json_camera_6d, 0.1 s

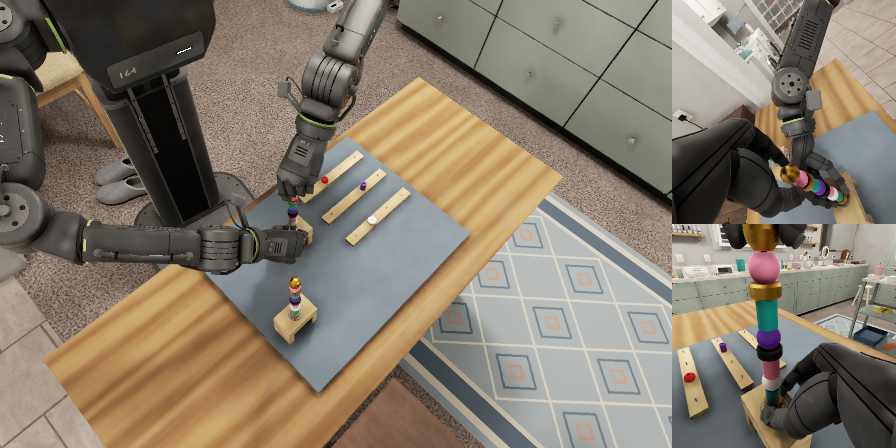R -85 16 913, 8 -17 98, 98 20 -5, 8, tips 17 23 104, 14 49 104, 5 38 52, -8 36 47, -18 35 43. L -74 -61 793, -6 49 87, 44 -77 46, 12, tips 13 -22 104, 12 -58 105, 6 -36 55, -8 -33 50, -18 -33 45. Base. Camera 892, 7 -49 -87
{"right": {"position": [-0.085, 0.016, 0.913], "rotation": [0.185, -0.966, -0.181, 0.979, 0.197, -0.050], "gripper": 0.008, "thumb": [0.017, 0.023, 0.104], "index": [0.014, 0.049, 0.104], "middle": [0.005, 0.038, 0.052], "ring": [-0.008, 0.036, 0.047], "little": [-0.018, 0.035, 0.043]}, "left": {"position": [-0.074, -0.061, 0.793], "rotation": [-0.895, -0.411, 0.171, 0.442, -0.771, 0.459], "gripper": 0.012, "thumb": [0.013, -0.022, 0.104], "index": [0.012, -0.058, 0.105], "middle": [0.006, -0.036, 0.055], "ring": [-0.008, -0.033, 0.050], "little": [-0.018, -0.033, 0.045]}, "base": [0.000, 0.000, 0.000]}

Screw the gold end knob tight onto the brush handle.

{"right": {"position": [-0.087, 0.019, 0.920], "rotation": [0.189, -0.965, -0.179, 0.979, 0.199, -0.042], "gripper": 0.000, "thumb": [0.014, 0.038, 0.100], "index": [0.016, 0.037, 0.100], "middle": [0.005, 0.038, 0.052], "ring": [-0.008, 0.036, 0.047], "little": [-0.017, 0.034, 0.044]}, "left": {"position": [-0.076, -0.061, 0.793], "rotation": [-0.993, 0.045, -0.107, -0.091, -0.871, 0.483], "gripper": 0.013, "thumb": [0.013, -0.022, 0.104], "index": [0.013, -0.058, 0.105], "middle": [0.006, -0.036, 0.059], "ring": [-0.008, -0.033, 0.051], "little": [-0.017, -0.033, 0.046]}, "base": [0.000, 0.000, 0.000]}
